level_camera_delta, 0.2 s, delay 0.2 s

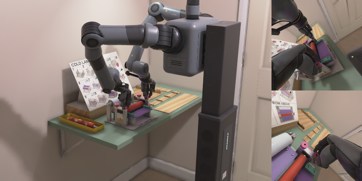R 65 677 1989, 0 100 0, 49 0 87, 15, tips 14 30 123, 25 62 125, 6 62 123, -13 40 60. L -59 678 1820, 0 100 0, -49 0 -87, 16, tips 17 -30 123, 25 -62 124, 6 -63 124, -13 -40 59. Base. Camera 799, 0 31 95, 100 0 0

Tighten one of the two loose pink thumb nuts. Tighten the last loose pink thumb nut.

R501501502499596501486t505517495i499491496m500494498r500501498 L499500502499596500485t501478493i499509497m500509496r500499499 B500500500
